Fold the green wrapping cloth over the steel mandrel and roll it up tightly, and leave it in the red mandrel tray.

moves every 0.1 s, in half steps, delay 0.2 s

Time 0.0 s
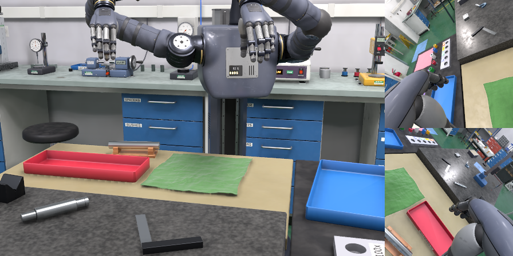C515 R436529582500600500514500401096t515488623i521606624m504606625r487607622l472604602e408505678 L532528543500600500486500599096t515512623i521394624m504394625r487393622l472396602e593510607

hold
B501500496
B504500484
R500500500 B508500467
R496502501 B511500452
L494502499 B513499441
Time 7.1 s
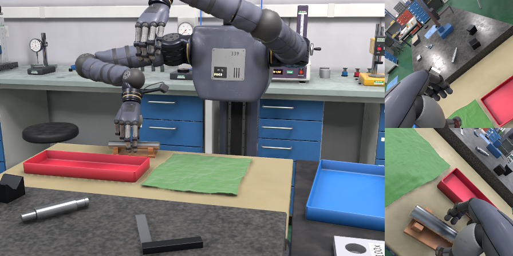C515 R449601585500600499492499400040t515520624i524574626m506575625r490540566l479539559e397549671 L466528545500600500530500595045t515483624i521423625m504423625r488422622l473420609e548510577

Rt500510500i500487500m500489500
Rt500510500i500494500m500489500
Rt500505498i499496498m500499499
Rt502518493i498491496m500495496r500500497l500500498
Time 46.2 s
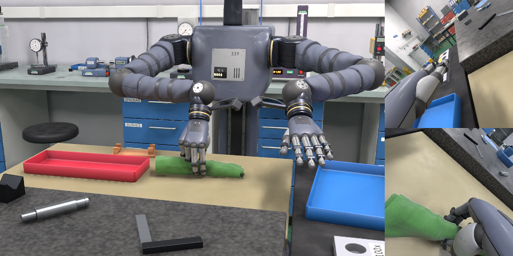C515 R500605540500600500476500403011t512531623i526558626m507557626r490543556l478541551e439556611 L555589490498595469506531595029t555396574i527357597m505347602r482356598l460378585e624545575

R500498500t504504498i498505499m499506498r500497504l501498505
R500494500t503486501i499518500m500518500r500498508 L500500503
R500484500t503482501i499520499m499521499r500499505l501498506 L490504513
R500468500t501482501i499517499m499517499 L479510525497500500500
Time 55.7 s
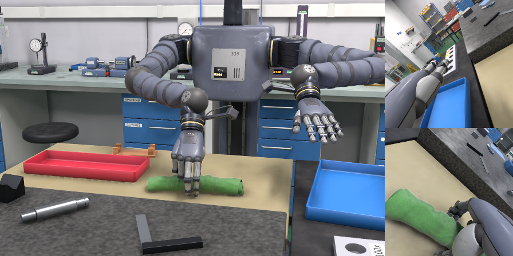C515 R496606513500600500484500401063t515508624i523586625m506585625r490540566l479539560e453553604 L565582507499595469503531595030t555396575i527357597m505347602r482356598l460378585e638542584

hold
Rt500505500i500495500m500495500
Rt500504500i500495500m500496500
Rt500504500i500495500m500496500
Rt500504500i500495500m500496500
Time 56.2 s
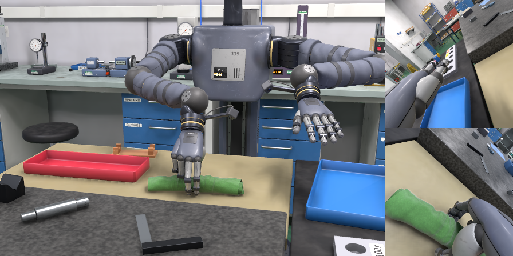C515 R496606513500600500484500401052t515512624i523579625m506580625r490540566l479539560e453553604 L565582507499595469503531595030t555396575i527357597m505347602r482356598l460378585e638542584

Rt500504500i500496500m500496500
Rt500504500i500496500m500496500
Rt500505500i500496500m500496500
Rt500505500i500496500m500496500
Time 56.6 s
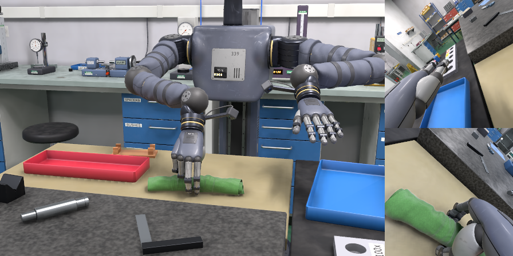C515 R496606513500600500484500401042t515516624i523573625m506575625r490540566l479539560e453553604 L565582507499595469503531595030t555396575i527357597m505347602r482356598l460378585e638542584

Rt500505500i500496500m500496500
Rt500505500i500496500m500496500
Rt500505500i500496500m500496500
Rt500505500i500495500m501496500
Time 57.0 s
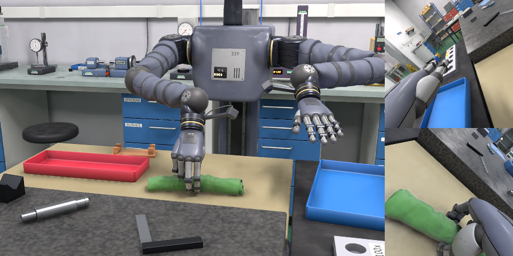C515 R496606513500600500484500401033t515521625i524569625m506570625r490540566l479539560e453553604 L565582507499595469503531595030t555396575i527357597m505347602r482356598l460378585e638542584

Rt500506500i500495500m501496500
Rt500506500i500494500m500495500
Rt500507500i500493500m500495500
Rt500503499i500492499m500494499
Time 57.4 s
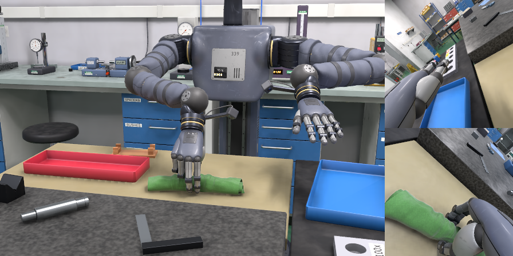C515 R496606513500600500484500401026t515525625i524566626m507566625r490540566l479539560e453553604 L565582507499595469503531595030t555396575i527357597m505347602r482356598l460378585e638542584

Ri499497499m500493499
Rt500508498i499494498m499497499
Rt501521495i498489497m499493497r500500498l500500498
Rt503532490i497483495m499488494r500500497
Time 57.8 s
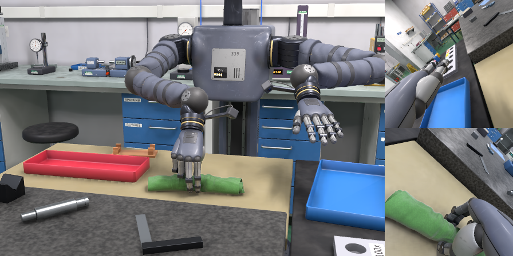C515 R496606513500600500484500401025t515523625i524563626m507564626r490540566l479539560e453553604 L565582507499595469503531595030t555396575i527357597m505347602r482356598l460378585e638542584

Rt504538486i497480493m499484492r500500497l501500497
Rr500500497
Rt504536486r500500497l501501497
Rr500500497
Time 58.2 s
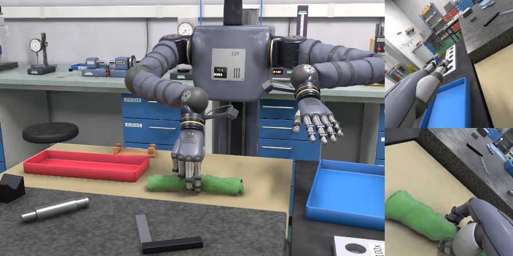C515 R496606513500600500484500401022t515526625i525563626m506564626r490540562l479539557e453553604 L565582507499595469503531595030t555396575i527357597m505347602r482356598l460378585e638542584

Rr500500497l500500498
Rr500501497l500500498
Ri495481493l500500498
Rr499501498l500501498
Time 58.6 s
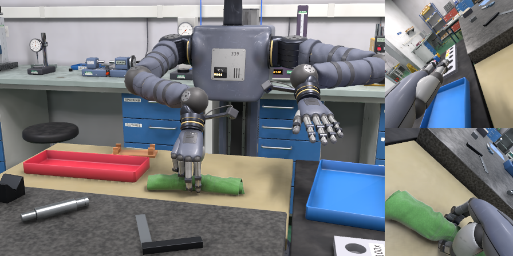C515 R496606513500600500484500401022t515526625i526562626m506563625r490540559l479540554e453553604 L565582507499595469503531595030t555396575i527357597m505347602r482356598l460378585e638542584

R500500500
R500486500r500501499l500501499
R498470501l500501499e496478495
R500446500r500501499
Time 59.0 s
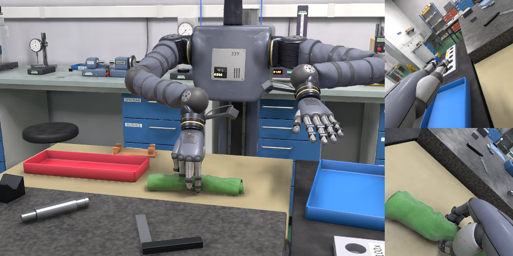C515 R497605513500600500484500401021t514526625i524562626m506563625r490541557l478541552e453553604 L565582507499595469503531595030t555396575i527357597m505347602r482356598l460378585e638542584

R498430501r499501499
R491422504
R476428511500502500500m500486494
R451452521502504499500
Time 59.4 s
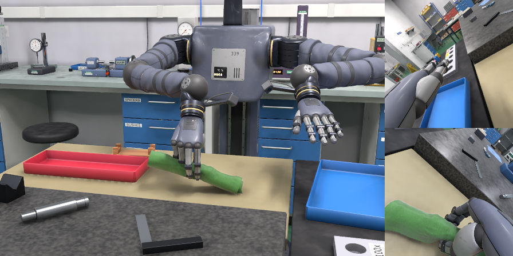C515 R496593513500600500484500401021t514526625i524563626m506562624r490543556l478542551e451547603 L565582507499595469503531595030t555396575i527357597m505347602r482356598l460378585e638542584

R429478532500506500500e433492530
R416492538500506500500e423498540
R414496539500506500500e427500542 L500498503
R414496539502504499500e431502544
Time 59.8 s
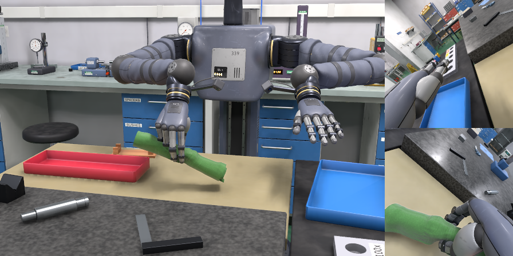C515 R482587519500600500481500402020t514527625i524563626m507562624r489543556l478542551e438544609 L565582507499595470503531595030t555396575i527357597m505347602r482356598l460378585e638542584

R417496539502504499500e436498545
R417496539500506500500e438500551
R417494539500506500500e442500553
R416494538502506499500e448500551
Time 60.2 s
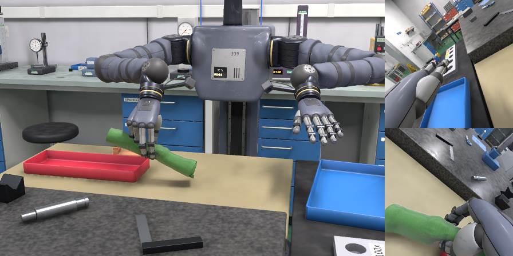C515 R464588527500600500477500403020t514527625i524563626m507562624r489543556l478542551e424545619 L565582507499595470503531595030t555396575i527357597m505347602r482356598l460378585e638542584

R416496538502506499500e453498550
R416496538500506500500e455500553
R416496538500506500500e457498557
R417496539500504500500e460494557
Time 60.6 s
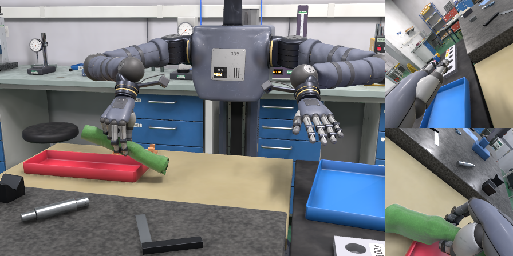C515 R445588535500600500472500404020t514527625i524563626m507562624r489543556l478542551e413545630 L565582507499595470503530595030t555396575i527357597m505347602r482356598l460378585e638542584

R417496539500504500500e465494553
R422502536500506500500e469496553
R429512532
R454522522502502499500
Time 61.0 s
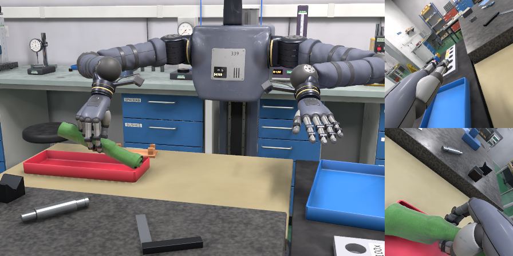C515 R427588543500600500469500405020t514527625i524563626m507562624r489543556l478542551e405544642 L565582507499595470503530595030t555396575i527357597m505347602r482356598l460378585e638542584

R480526510502502499500
R497516502
hold
R501496502
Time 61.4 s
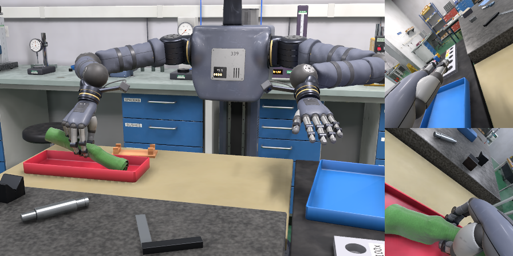C515 R421594546501600501468501405020t513527625i524563626m507562624r489543556l478542551e404546646 L565582507499595470503530595030t555396575i527357597m505347602r482356598l460378585e638542584

hold
hold
hold
R503494500
hold
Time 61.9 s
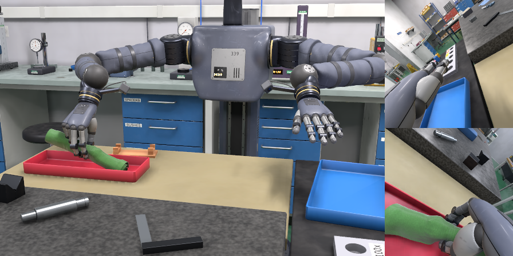C515 R421594546500600501467501405020t513527625i524563626m507562624r489543556l478542551e404546646 L565582507499595469503531595030t555396575i527357597m505347602r482356598l460378585e638542584

hold
hold
R501508502498500501500
R501520502
R502530506497500500500
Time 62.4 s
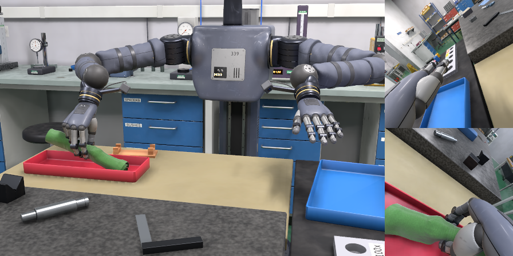C515 R421595546500600500467500405020t513527625i524563626m507562624r489543556l478542551e404547646 L565582507499595469503531595030t555396575i527357597m505347602r482356598l460378585e638542584

R502530509
R503526518
R505518521500498500500
R505514516
